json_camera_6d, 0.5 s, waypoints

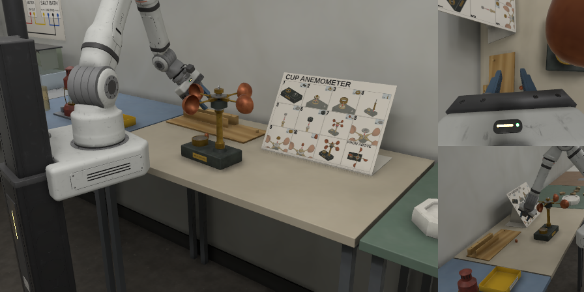R -43 -164 1699, 69 67 29, -49 72 -49, 40. Base. Camera 594, -2 -94 -34
{"arm": {"position": [-0.043, -0.164, 1.699], "rotation": [0.530, -0.194, -0.825, -0.494, 0.721, -0.486], "gripper": 0.040}, "base": [0.000, 0.000, 0.000]}

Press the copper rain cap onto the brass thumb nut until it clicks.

{"arm": {"position": [-0.057, -0.116, 1.774], "rotation": [0.743, -0.664, -0.083, 0.280, 0.421, -0.863], "gripper": 0.040}, "base": [0.000, 0.000, 0.000]}
